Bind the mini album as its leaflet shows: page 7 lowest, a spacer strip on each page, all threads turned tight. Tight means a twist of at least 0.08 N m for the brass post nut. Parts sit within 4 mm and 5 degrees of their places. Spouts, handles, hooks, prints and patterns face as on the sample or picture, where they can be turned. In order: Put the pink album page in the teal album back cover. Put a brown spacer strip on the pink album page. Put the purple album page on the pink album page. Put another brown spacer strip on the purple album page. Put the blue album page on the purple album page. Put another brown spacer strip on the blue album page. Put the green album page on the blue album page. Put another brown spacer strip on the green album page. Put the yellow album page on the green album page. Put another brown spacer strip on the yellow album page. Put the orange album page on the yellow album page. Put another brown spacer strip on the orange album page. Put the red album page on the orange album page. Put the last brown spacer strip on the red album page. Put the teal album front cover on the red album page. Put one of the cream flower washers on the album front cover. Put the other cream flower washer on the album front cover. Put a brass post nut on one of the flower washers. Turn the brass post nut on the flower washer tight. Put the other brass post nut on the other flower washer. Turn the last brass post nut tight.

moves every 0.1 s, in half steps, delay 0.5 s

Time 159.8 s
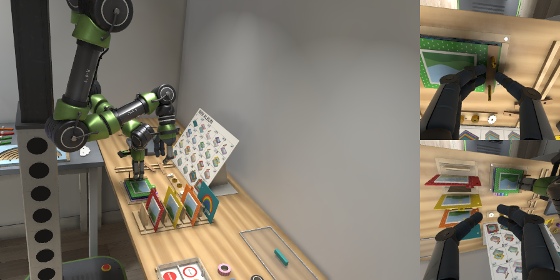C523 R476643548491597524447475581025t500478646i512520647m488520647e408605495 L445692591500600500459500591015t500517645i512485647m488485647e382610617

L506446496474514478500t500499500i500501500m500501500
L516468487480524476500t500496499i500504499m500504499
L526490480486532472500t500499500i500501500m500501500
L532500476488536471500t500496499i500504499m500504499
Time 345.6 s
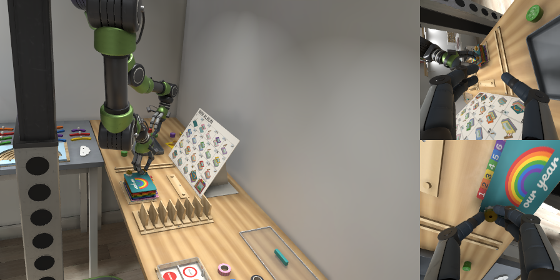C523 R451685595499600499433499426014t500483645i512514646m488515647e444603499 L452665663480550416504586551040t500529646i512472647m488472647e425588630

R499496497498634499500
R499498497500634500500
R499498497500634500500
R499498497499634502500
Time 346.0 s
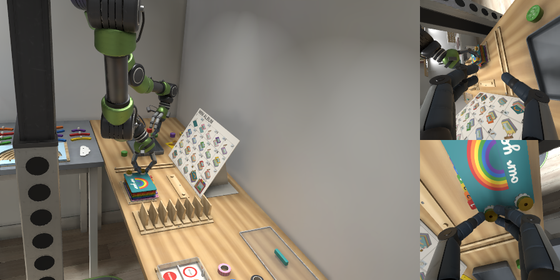C523 R451685595500600501400500495014t500484644i512514646m488515646e442600513 L452665663480550416504586551040t500529646i512472647m488472647e425588630

R499496497499636502500
R499496497499636502500
R499498497499636502500
R497498497499634502500
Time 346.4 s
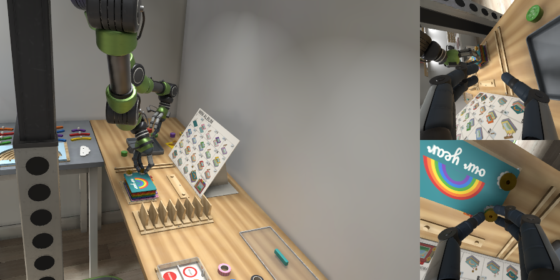C523 R451685595501600500426500567014t500484645i512514646m488515646e442593528 L452665663480550416504586551040t500529646i512472647m488472647e425588630

R497498497501634503500
R497498497501636503500
R497498497503636503500
R497498497503636503500
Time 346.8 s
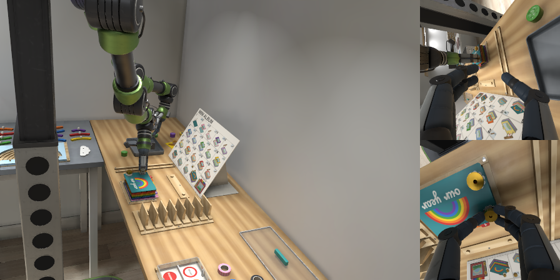C523 R451685595501600500505500600014t500484645i512514646m488515646e448587536 L452665663480550416504586551040t500529646i512472647m488472647e425588630

R497498497503636503500
R496498498501636503500
R496498498502634501500
R496498498504632502500
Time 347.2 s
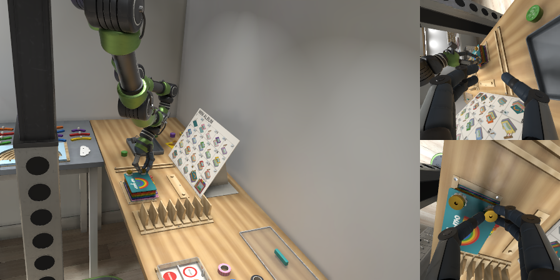C523 R451685595501600499574500567014t500484645i512514646m488515646e452593528 L452665663480550416504586551040t500529646i512472647m488472647e425589630

R496500498504616502500
R496500498504600502500
R498500499504586502500
R498500499504578500500
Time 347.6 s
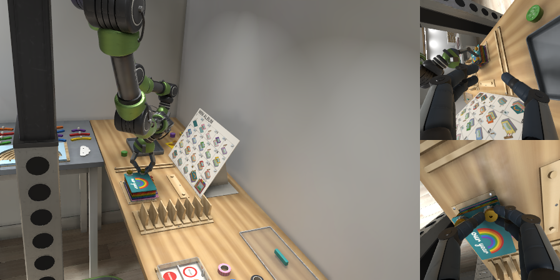C523 R451685595500600499600500505014t500484645i512515646m488515646e452598516 L452665663480550416504586551040t500529646i512472647m488472647e425589630

R499500497503554499500
hold
R497500497502510501500t500513495i500489496m500488495
hold
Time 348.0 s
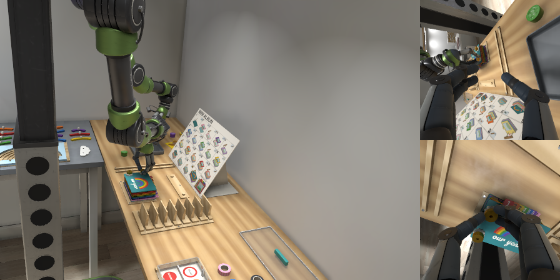C523 R451685595500600499579500439014t500484645i512515646m488515647e449602504 L452665663480550416504586551040t500529646i512472647m488472647e425588630

hold
hold
R499502497500516500500t500519491i500485494m500483493
R499502497500530500500t500520490i500484493m500482492
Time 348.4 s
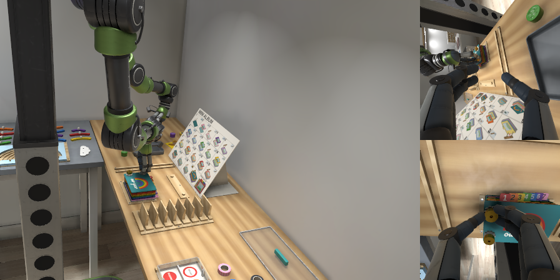C523 R451685595500600500554500416014t500484645i512514646m488515647e448604498 L452665663480550416504586551040t500529646i512472647m488472647e425588630

R499502497500540500500t500521490m500481492
R499502497500542500500i500485494
R499502497501530498500
R497500497501518498500i500487495
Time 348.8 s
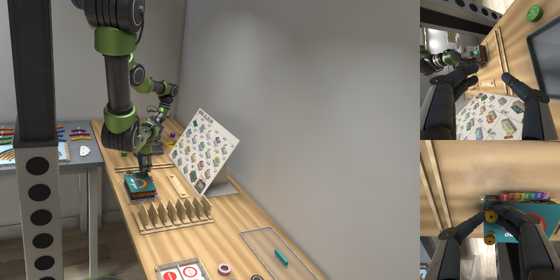C523 R451685595500600501553501415014t500484645i512514646m488515646e448604498 L452665663480550416504586551040t500529646i512472647m488472647e425588630

hold
hold
hold
hold
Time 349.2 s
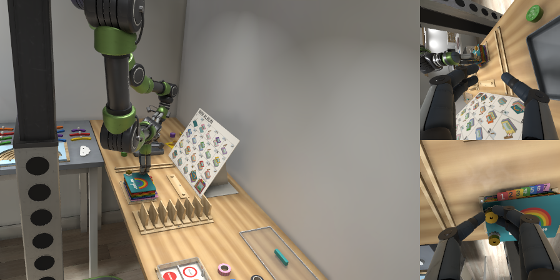C523 R451685595500600500534500406012t500485644i512512645m488516646e447604496 L452665663480550416504586551040t500529646i512472647m488472647e425588630

R498502495500516500500
R500502496502528501500t500515494i500490497m500484494
Rt500505498i500497499m500494498
Rt500499500i500501500m500501500
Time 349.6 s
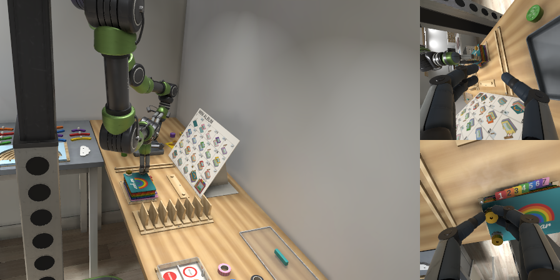C523 R451685595500600500529500404012t500485644i512512645m488516646e447604496 L452665663480550416504586551040t500529646i512472647m488472647e425588630

Rt500498500i500503500m500502500
Rt500497500i500504500m500503500
R497500497500500500500t500497500i500505500m500504500
Rt500494500i500510501m500505500
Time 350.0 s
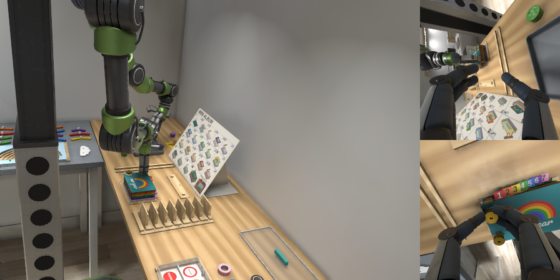C523 R451685595500600500521500402012t500484644i512511645m488516646e446604496 L452665663480550416504586551040t500529646i512472647m488472647e425588630

Ri500510501
Rt500497501i500507501m500502500
R499488497i500502501 L499498497
R499470497
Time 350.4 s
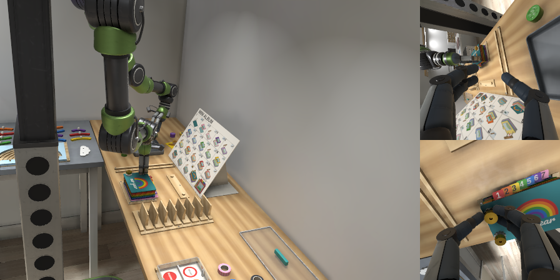C523 R451685595500600501518501402019t500481645i512514645m488519647e446604495 L452665663480550416504586551040t500529646i512472647m488472647e425588630

R497446497t500491500i500508500m500509500
R491426496t500490500i500510500m500510500
R484414491
R479406489
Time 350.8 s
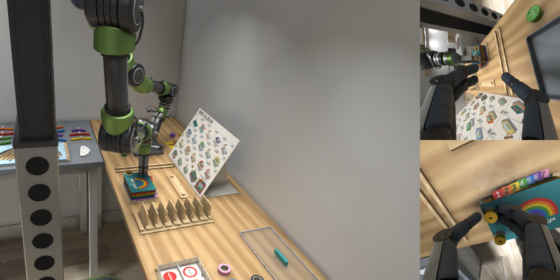C523 R451685595500600501518501402030t500476645i512524646m488523647e446604495 L452665663480550416504586551040t500529646i512472647m488472647e425588630

R477412488
R481428488
R487452490
R493474495
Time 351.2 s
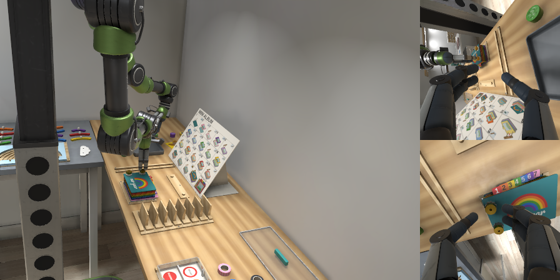C523 R450676595500600501518501402045t500468646i512530647m488530647e446605493 L452665663480550416504586551040t500529646i512472647m488472647e425588630

hold
hold
hold
hold
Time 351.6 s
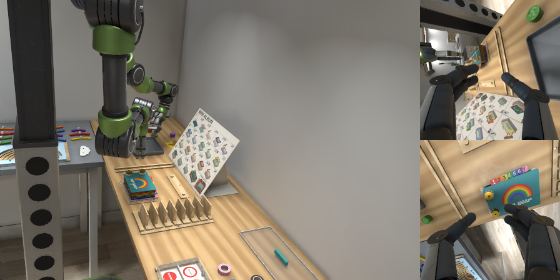C523 R447662593500600501518501402050t500466646i512533647m488533647e445605489 L452665663480550416504586551040t500529646i512472647m488472647e425588630

hold
hold
hold
hold
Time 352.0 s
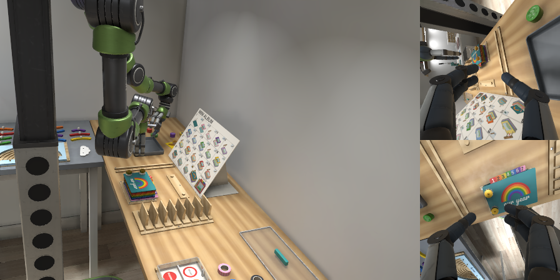C523 R446660593500600501518501402050t500466646i512533647m488533647e445605489 L452665663480550416504586551040t500529646i512472647m488472647e425588630

hold
hold
hold
hold
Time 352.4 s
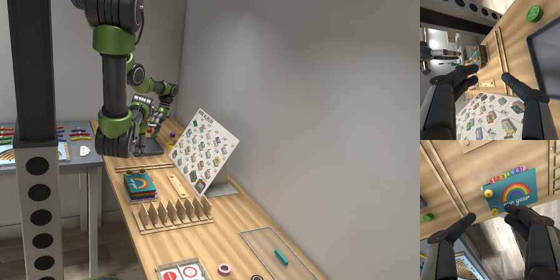C523 R446660593500600501518501402050t500466646i512533647m488533647e445605489 L452665663480550416504586551040t500529646i512472647m488472647e425588630

hold
hold
hold
hold
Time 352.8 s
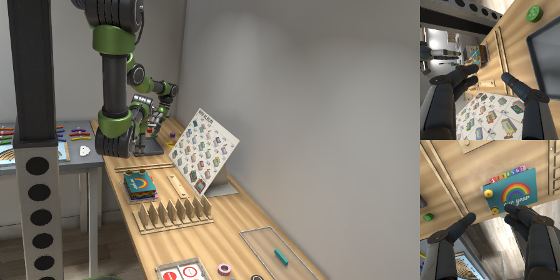C523 R446660593500600501518501402050t500466646i512533647m488533647e445605489 L452665663480550416504586551040t500529646i512472647m488472647e425588630

done
